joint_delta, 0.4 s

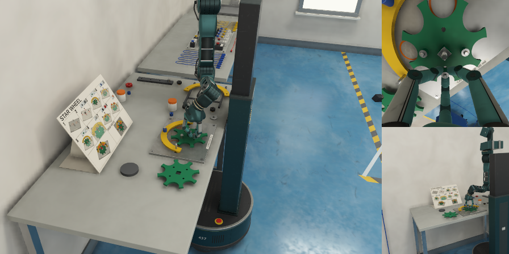R joints -107 -3 107 -41 -104 -96, 67 283 60, 0 0 -100, -98 -22 0, 10, tips 0 -14 152, 11 6 152, -11 6 151. Torso joints 820. Base. Camera -228 1664 1053, 18 -81 -56, -97 -23 2

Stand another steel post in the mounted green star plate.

R501499487503511509490t500512494i486489491m512492493 B500500500
